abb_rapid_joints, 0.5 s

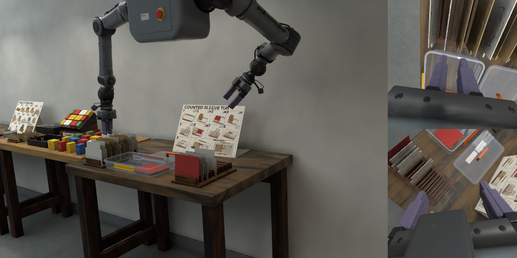R joints 55 15 -77 75 -70 8 -12, 389 72 1141, -39 56 -73, 53 79 32, 94. L joints 37 85 -121 75 -10 11 9, 72 681 983, -7 0 -100, 99 14 -7, 22. Torso joints 747. Base. Camera -1063 -1271 1398, 66 73 -19, 73 -68 -6
T_ROB_R: MoveAbsJ [55.2,15.0,-76.5,74.6,-70.3,7.9,-12.3], vmax, fine, tool0;
T_ROB_R: g_MoveTo 94.0;
T_ROB_L: MoveAbsJ [36.7,85.4,-120.9,75.3,-9.9,11.2,8.5], vmax, fine, tool0;
T_ROB_L: g_MoveTo 21.8;
Set_torso [747.4];
Set_base [0.0,0.0,0.0];

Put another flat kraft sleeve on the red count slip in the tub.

T_ROB_R: MoveAbsJ [55.1,15.2,-76.5,74.8,-70.4,7.9,-12.3], vmax, fine, tool0;
T_ROB_L: MoveAbsJ [36.7,85.4,-121.0,75.4,-9.8,11.0,8.6], vmax, fine, tool0;
Set_base [39.3,69.4,0.2];
